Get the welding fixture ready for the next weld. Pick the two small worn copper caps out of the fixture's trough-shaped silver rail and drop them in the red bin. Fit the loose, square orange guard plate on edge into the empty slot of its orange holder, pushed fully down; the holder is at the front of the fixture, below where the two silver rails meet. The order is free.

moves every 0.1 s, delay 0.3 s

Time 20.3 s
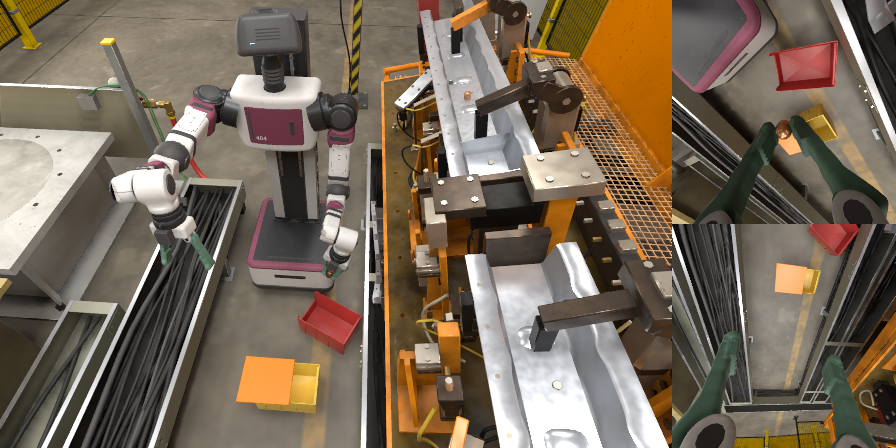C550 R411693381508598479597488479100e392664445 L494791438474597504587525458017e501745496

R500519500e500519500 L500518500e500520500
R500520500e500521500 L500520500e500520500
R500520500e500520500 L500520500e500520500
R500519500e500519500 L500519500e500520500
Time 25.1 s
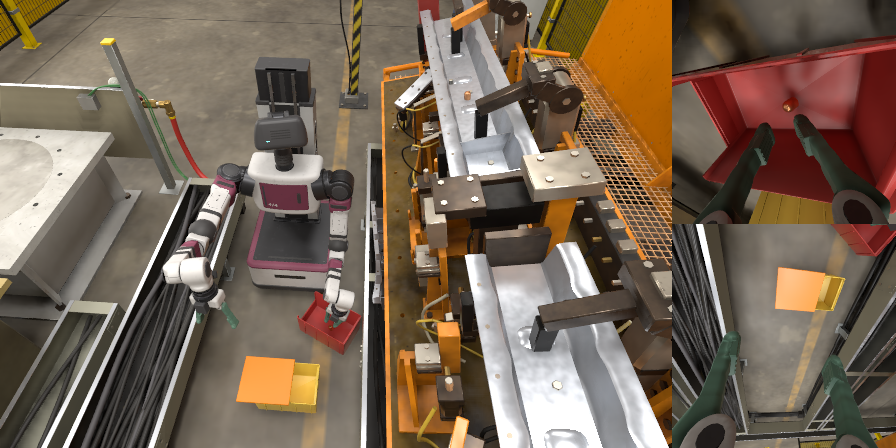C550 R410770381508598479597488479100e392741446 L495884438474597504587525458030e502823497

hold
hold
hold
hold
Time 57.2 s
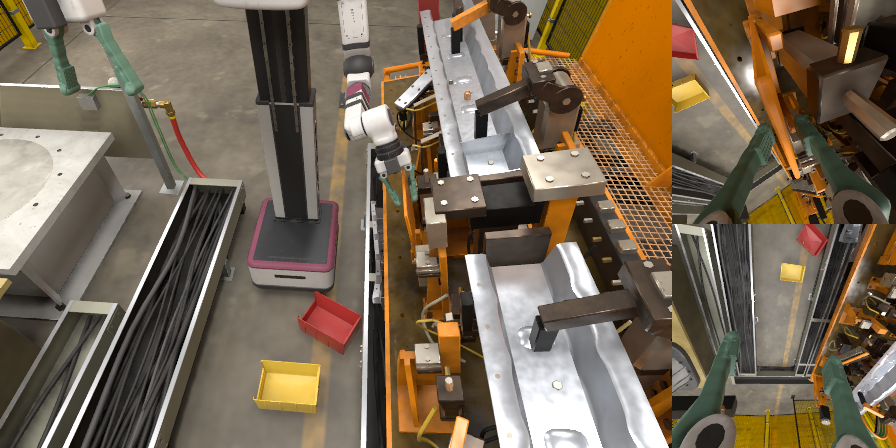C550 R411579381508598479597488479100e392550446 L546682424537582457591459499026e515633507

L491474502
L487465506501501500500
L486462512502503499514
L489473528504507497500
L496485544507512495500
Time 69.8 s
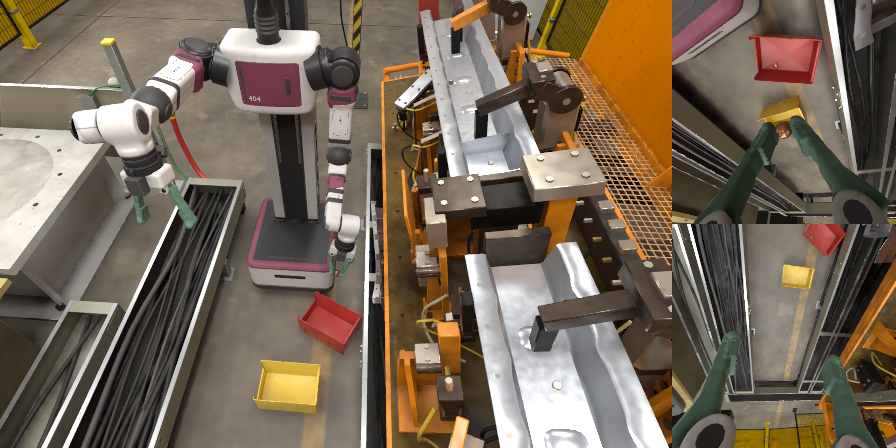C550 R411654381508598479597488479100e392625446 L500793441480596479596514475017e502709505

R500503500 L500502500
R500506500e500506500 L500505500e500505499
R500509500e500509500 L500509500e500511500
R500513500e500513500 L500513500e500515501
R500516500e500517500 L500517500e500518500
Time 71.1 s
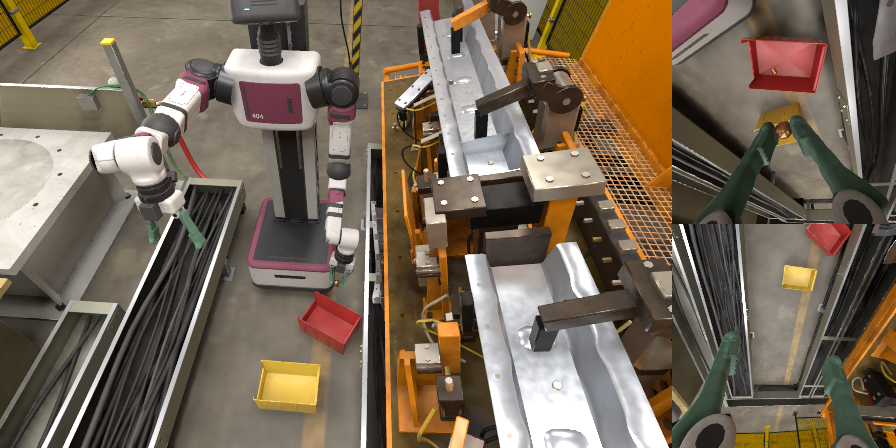C550 R411673381508598479597488479100e392643445 L500811441480596479596514475017e502724504

R500519500e500519500 L500519500e500520501
R500520500e500520500 L500519500e500520500
R500519500e500519500 L500519500e500520500
R500520501e500521500 L500520500e500520499
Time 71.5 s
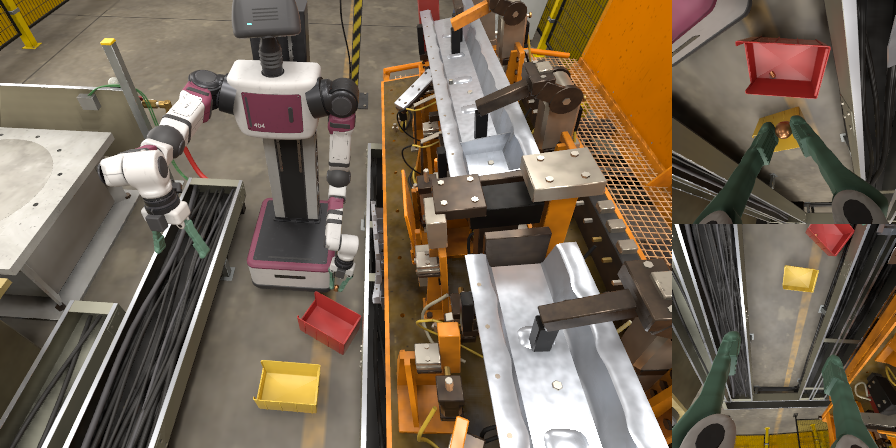C550 R411682381508598479597488479100e392651445 L500820441480596479596514475017e502733504

R500520500e500520500 L500520500e500520499
R500519500e500519500 L500519500e500520500
R500518500e500519500 L500518500e500520501
R500520500e500520500 L500520500e500520500
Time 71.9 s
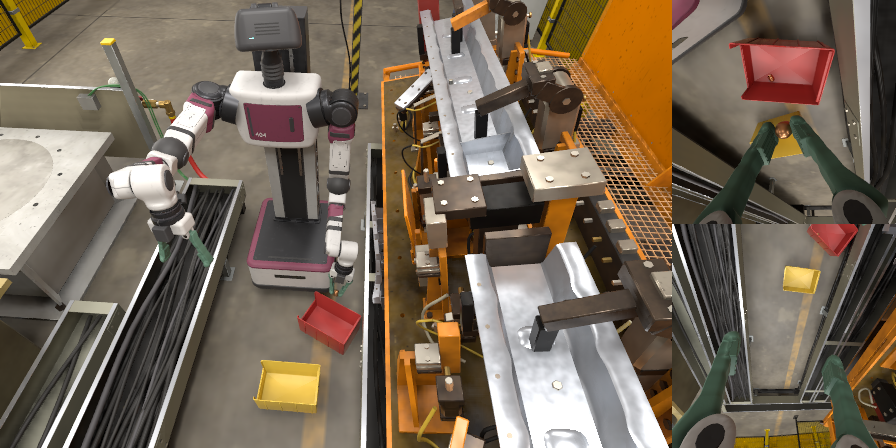C550 R411691381508598479597488479100e392660445 L500829441480596479596514475017e502742503

R500520500e500520500 L500520500e500520500
R500521500e500521500 L500520500e500520500
R500519501e500520500 L500519501e500520501
R500519501e500520500 L500519500e500520500
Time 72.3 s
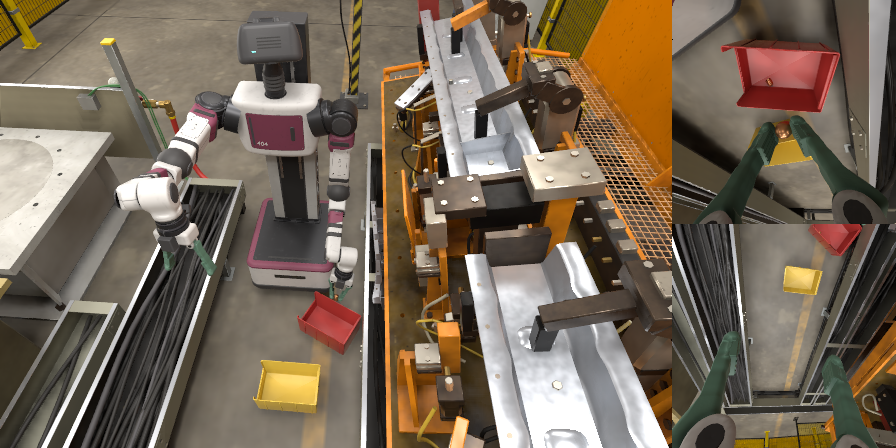C550 R411699381508598479597488479100e392669445 L500838441480596479596514475017e502751503

R500519500e500520500 L500520500e500520499
R499520500e500520500 L500520500e501520499
R500519500e500519500 L500519500e500520500
R500519500e500519500 L501519500e500520500
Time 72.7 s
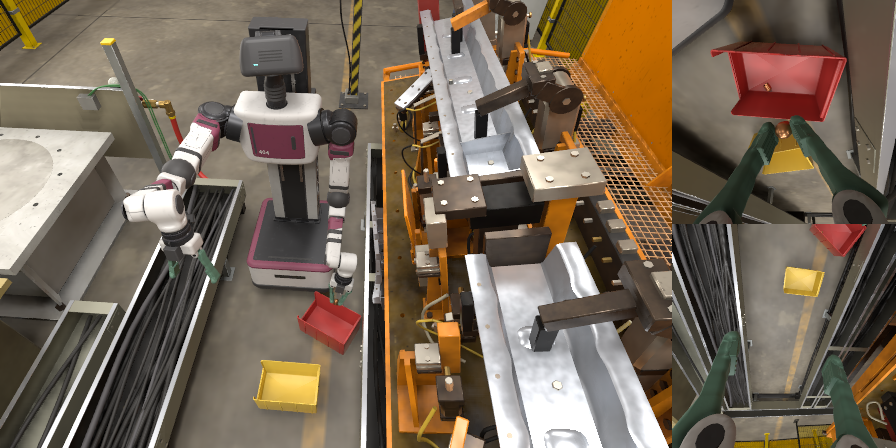C550 R411708381508598479597488479100e392678445 L500847441480596479596514475017e502760504

R500520500e500520500 L500520500e500520500
R500521500e500521500 L500520500e500520500
R500520500e500520500 L500519500e500520500
R500519500e500519500 L500519500e500520500
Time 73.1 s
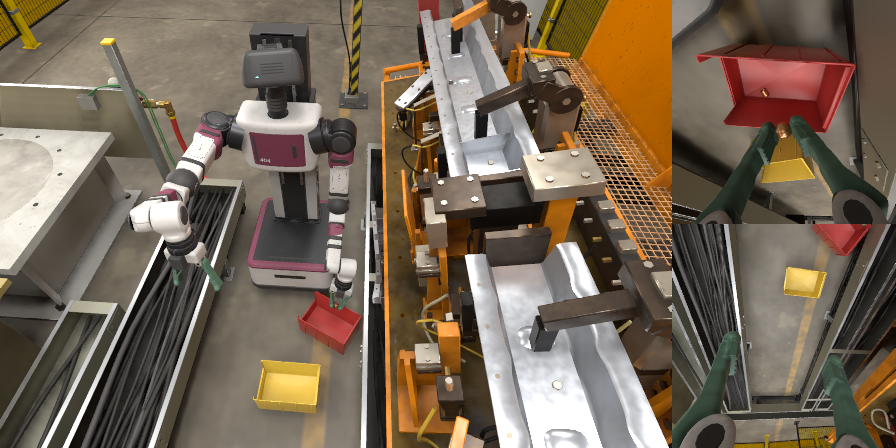C550 R411717381508598479597488479100e392687445 L500855441480596479596514475017e502768504

R500517500e500518500 L500518500e500520501
R500515500e501515500 L500515500e500520503
R500511501e501511500 L500511500e500517504
R500506501 L500507500e500510502
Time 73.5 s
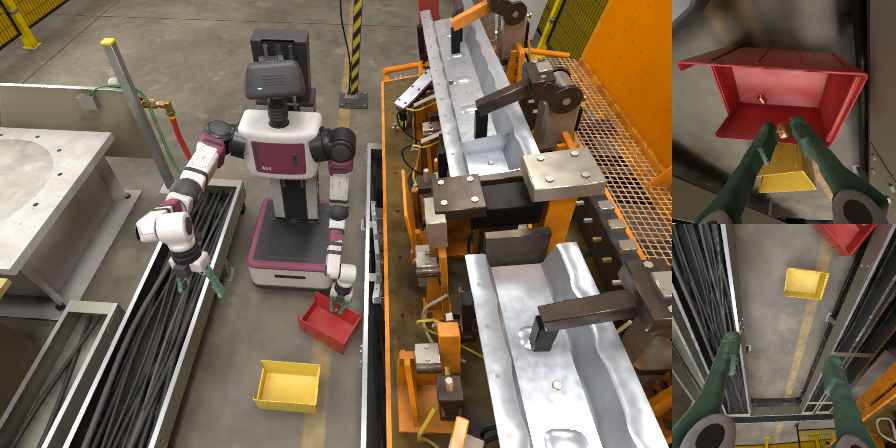C550 R411726381508598479597488479100e392696445 L500864441480596479596514475017e502777504

R500502500
hold
hold
hold
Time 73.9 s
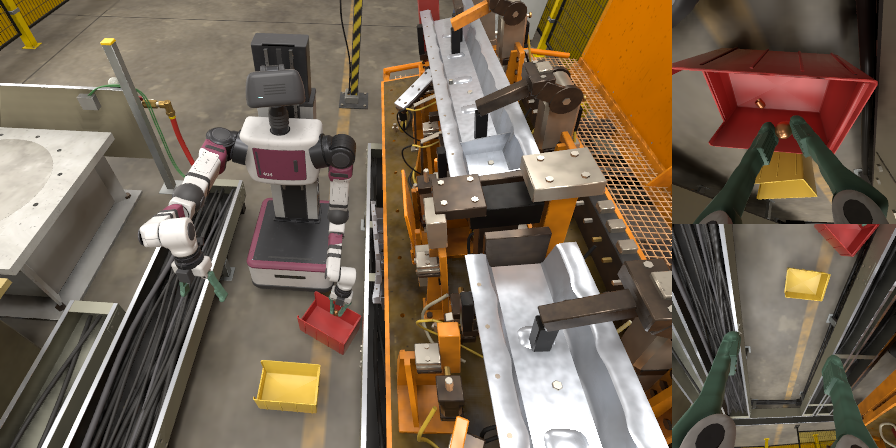C550 R411730381508598479597488479100e392701446 L500868441480596479596514475017e502785505

L498509501
L496518501
L496521500
L498520500
L499519500
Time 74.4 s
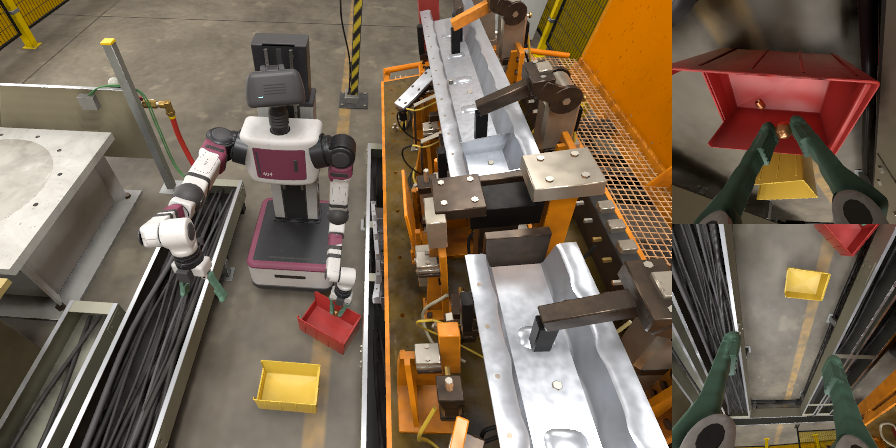C550 R411730381508598479597488479100e392701446 L500870441480596479596514475017e502784504

L500516500500500500527
L501509500
hold
hold
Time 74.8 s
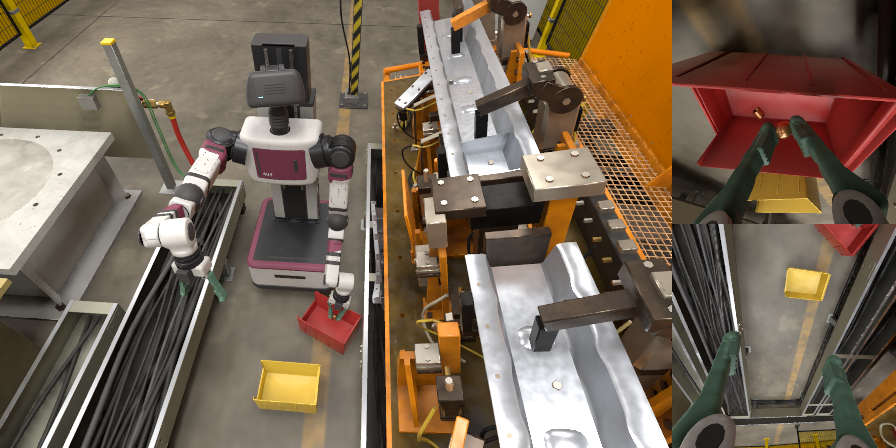C550 R411730381508598479597488479100e392701446 L499879441480596479596514475017e501782495

hold
hold
hold
hold
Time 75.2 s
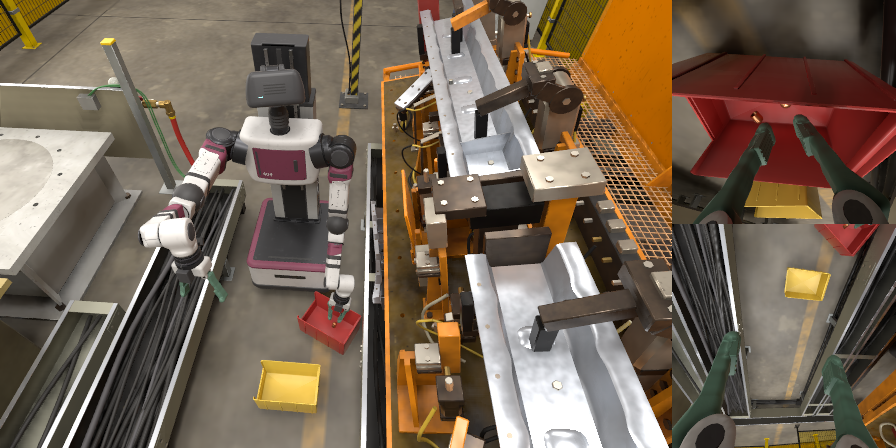C550 R411730381508598479597488479100e392701446 L499882441480596479596514475029e501781491

hold
hold
hold
hold
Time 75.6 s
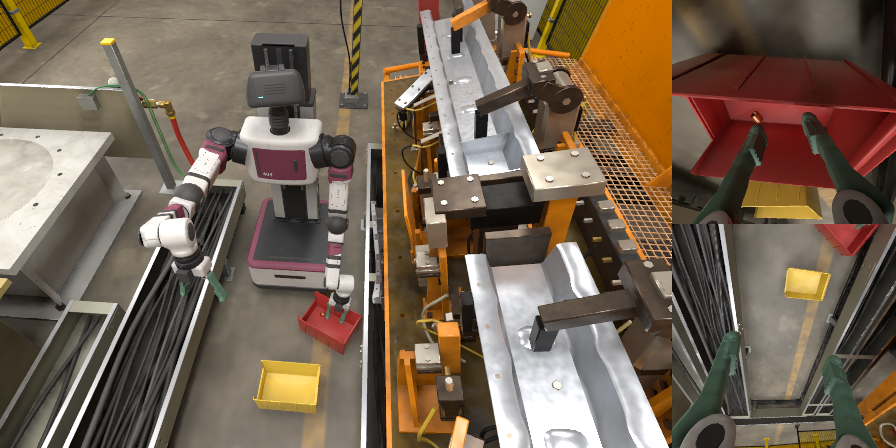C550 R411730381508598479597488479100e392701446 L499882441480596479596514475044e501781491

L499500500
hold
hold
hold
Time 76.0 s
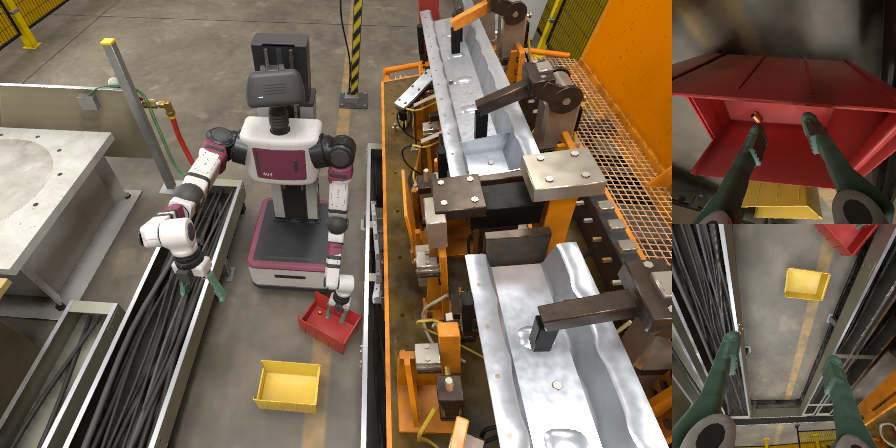C550 R411730381508598479597488479100e392701446 L499882441480596479596514475044e501781491

L500489500
L500478500
L501471500
L500466500500500500540
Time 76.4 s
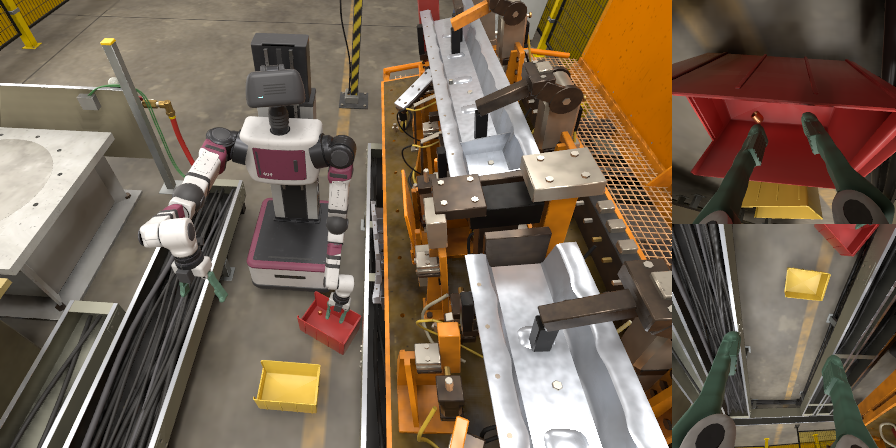C550 R411730381508598479597488479100e392701446 L498881441480596479596514475044e501781491

L500459500500500500540
L500455500500500500540
L500462500500500500540
L500473500500500500540
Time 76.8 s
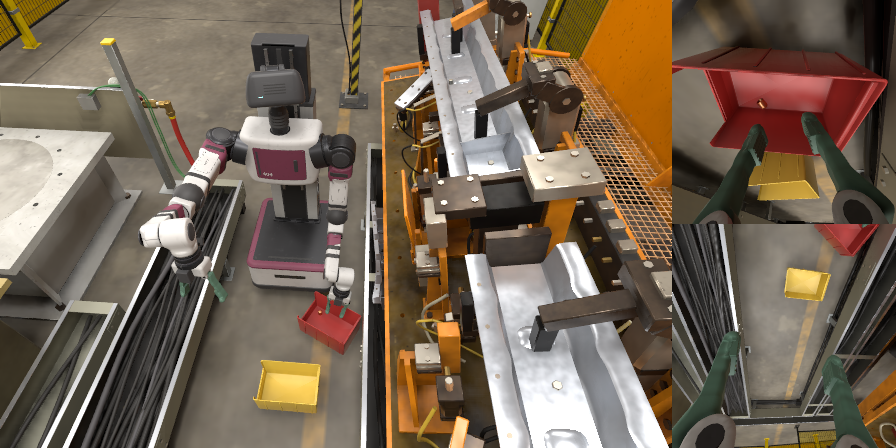C550 R411730381508598479597488479100e392701446 L499867441481596479596514475044e501784504

L500485500501501501540
L500495500501501501540
L500500500500500500536
hold
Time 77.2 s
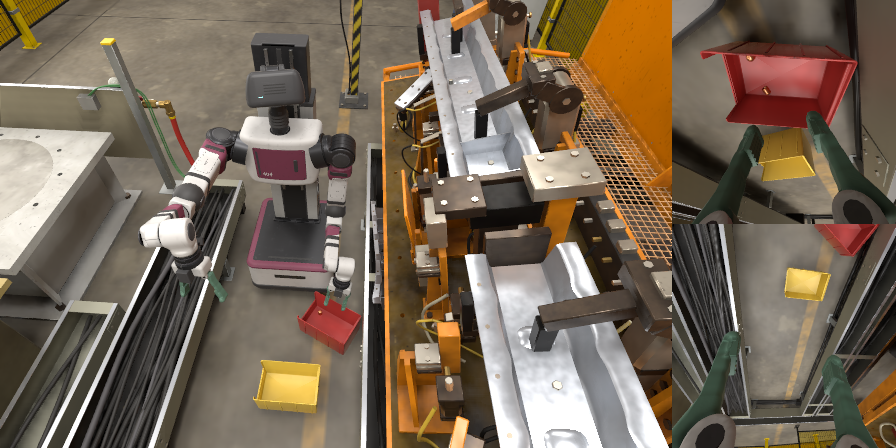C550 R411730381508598479597488479100e392701446 L499852441481596478596514475060e499785511

hold
hold
hold
hold
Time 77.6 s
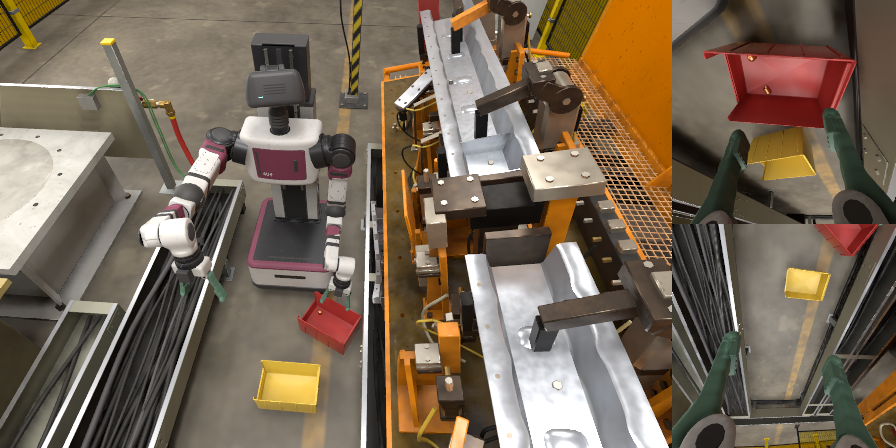C550 R411730381508598479597488479100e392701446 L499852441481596479596514475095e499785511

hold
hold
hold
hold
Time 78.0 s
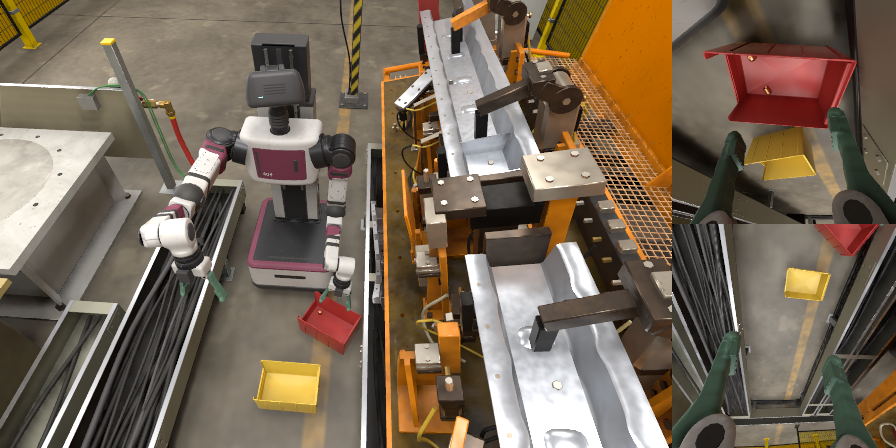C550 R411730381508598479597488479100e392701446 L499852441480596479596514475100e499785511

hold
hold
hold
hold
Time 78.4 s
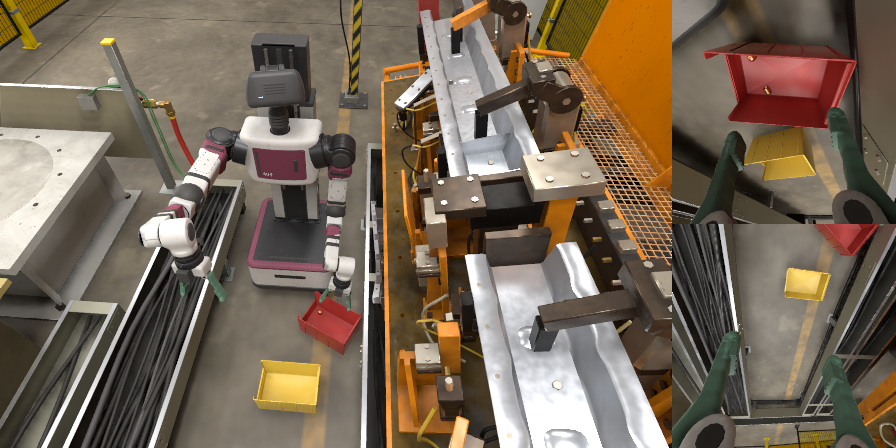C550 R411730381508598479597488479100e392701446 L499852441480596479596514475100e499785511

done
